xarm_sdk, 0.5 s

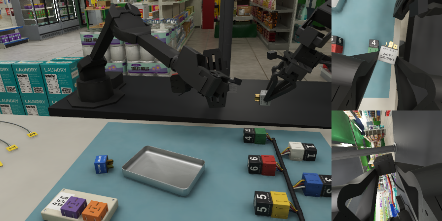R 162 2 972, -98 7 -18, 19 14 -97, 29. L 280 126 958, -1 -46 -89, -100 9 -3, 28. Camera 912 37 1196, -88 -24 -41, -24 97 -4
right.set_servo_cartesian([161.7, 2.3, 971.8, -100.7, -8.9, 87.8])
right.set_gripper_position(373)
left.set_servo_cartesian([280.2, 126.2, 958.3, -177.9, -27.6, -96.3])
left.set_gripper_position(363)

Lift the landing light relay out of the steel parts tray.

right.set_servo_cartesian([154.3, 7.2, 972.3, -89.1, -8.0, 84.8])
right.set_gripper_position(244)
left.set_servo_cartesian([170.9, 101.4, 979.7, -183.5, -25.0, -93.5])
left.set_gripper_position(234)
